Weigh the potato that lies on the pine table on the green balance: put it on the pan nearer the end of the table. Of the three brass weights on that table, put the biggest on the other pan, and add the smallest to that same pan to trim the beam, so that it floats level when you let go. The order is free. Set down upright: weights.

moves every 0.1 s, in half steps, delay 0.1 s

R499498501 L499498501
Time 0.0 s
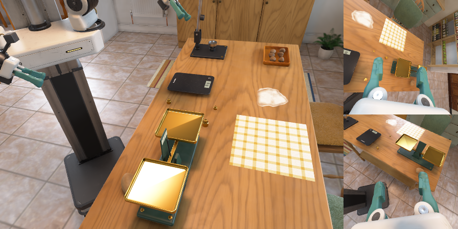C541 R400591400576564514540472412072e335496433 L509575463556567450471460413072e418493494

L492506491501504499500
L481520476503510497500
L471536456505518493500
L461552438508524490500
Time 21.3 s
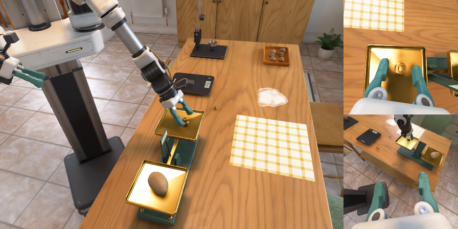C541 R400591400575564514540473412072e335495433 L505639405550582472451500413049e437534437

L535464563
L547492585500496500500
L553512595500496500500
L553522598500496500500e560510540
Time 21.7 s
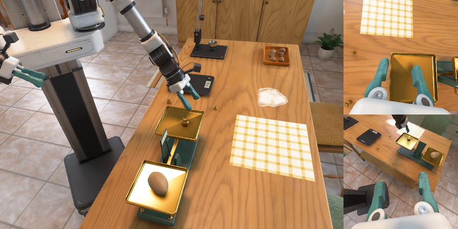C541 R400591400576564514540473412072e335495433 L513634419551582473453500412049e443527445

L552526596500496500500
L550526595500496500500
L549530593500496500500
L548536592500496500500
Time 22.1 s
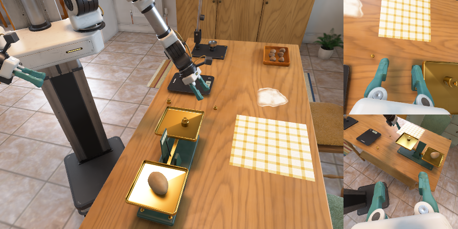C541 R400591400575564514540473412072e335496433 L525640439551582475455500411049e455530453

L545542586500496500500
L541548579499496499500
L532550563499496499500
L522548545
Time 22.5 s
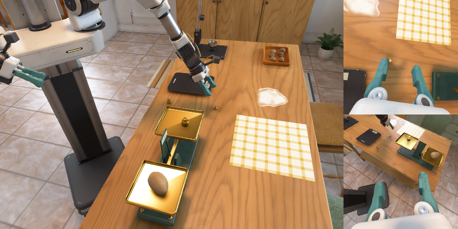C541 R400591400575564514540473412072e335496433 L535650457552582476457500409049e466539461

L511542525e520542517
L504534510
L500516503
L499504501
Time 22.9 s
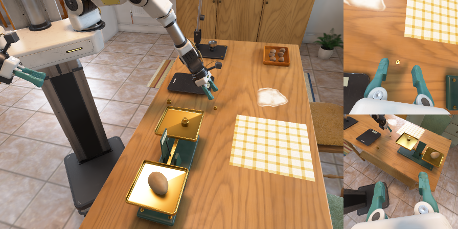C541 R400591400575564514540473412072e335495433 L538659461552582476458500409049e471548465

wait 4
L497496500
hold
L497496500
hold
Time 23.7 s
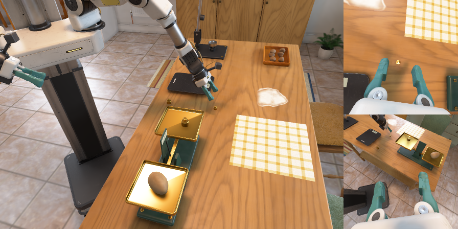C541 R400591400575564514540473412072e335495433 L538659461552582476458500409049e471549465

hold
L503518497500500500490
L509540495
L512550495
L509550495
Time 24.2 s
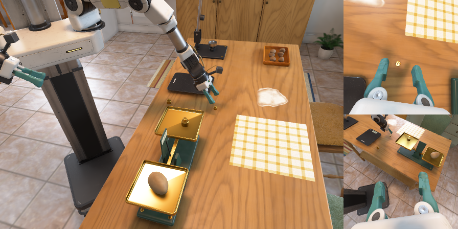C541 R400591400575564514540473412072e335495433 L539665460552582476458500409043e472554465

L507544496
L504536496
L503528497
L500520500
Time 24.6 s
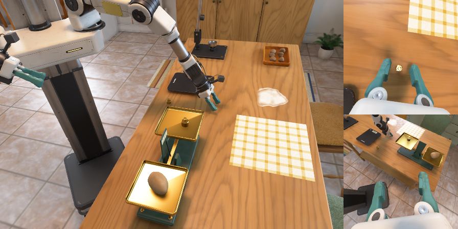C541 R400591400575564514540473412072e335495433 L541675459552582476458500409039e473564466

hold
L500500500
hold
L497498500
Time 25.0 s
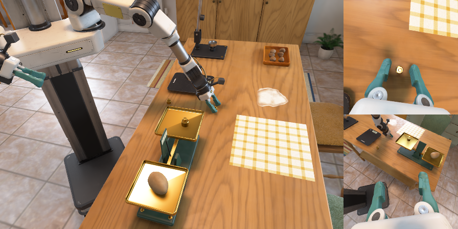C541 R400591400575564514540473412072e335495433 L542677459552582476458500409039e473567467

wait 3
L499498501500500500460
hold
hold
L496496501
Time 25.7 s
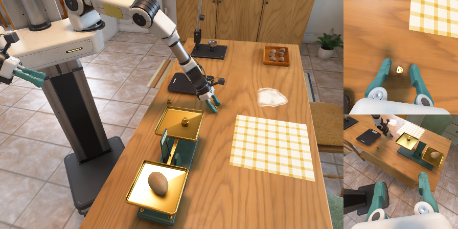C541 R400591400575564514540473412072e335495433 L542677459552582476458500409039e473568467

hold
hold
hold
hold
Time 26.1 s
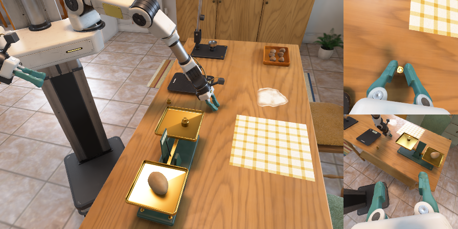C541 R400591400575564514540473412072e335495433 L541677459552582476458500409013e473567467

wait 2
L496480501
L491460502
L484440501
L478426496e492424488
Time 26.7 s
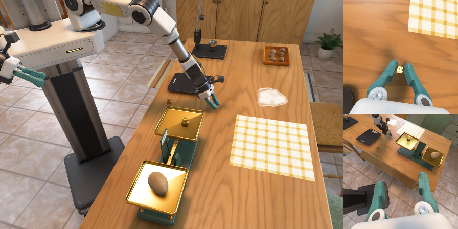C541 R401591400575564514540473412072e335495433 L541673460552582476458500409013e473564466

L467416481500508500500
L457414464500518500500
L447424448500526500500
L442436436499530501500
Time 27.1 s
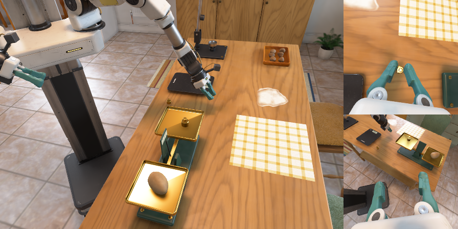C541 R400591400575564514540473412072e335495433 L534656456551582473453501412013e469546461

L437446430500530503500
L435452424500530503500e465448485
L432458421500530500500e465456485
L432464421500530500500
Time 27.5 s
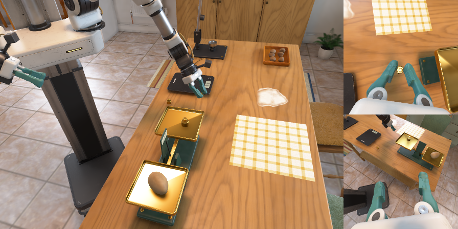C541 R400591400575564514540473412072e335495433 L522644441544582463435500424013e461533457

L428468420499532501500
L429472421499532501500
L434478427500528500500
L442488436500522500500
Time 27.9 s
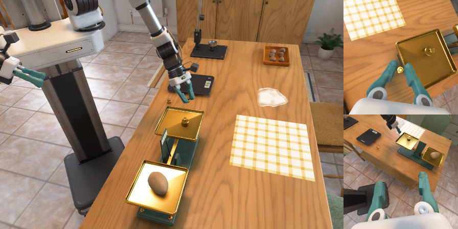C541 R400591400575564514540473412072e335495432 L507638425534582454420500440013e453525454

L460504455499514501500
L477516475
L488514489
hold
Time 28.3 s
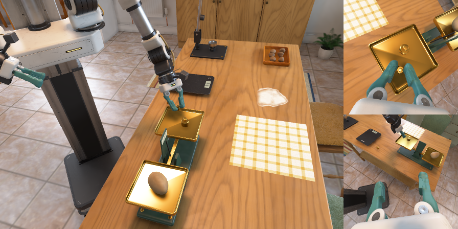C541 R400591400575564514540473412072e335495433 L499638414529582451414500449013e449526450

L499498501
hold
hold
hold
L499514501
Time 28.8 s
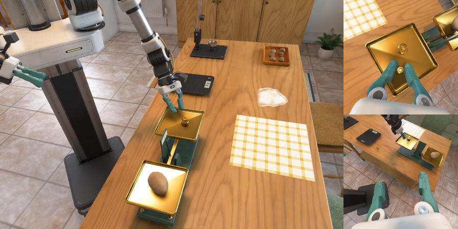C541 R400591400575564514540473412072e335495433 L498639414529582451414500449013e449526449

L499530501
L500534503
L500530503
L497524503
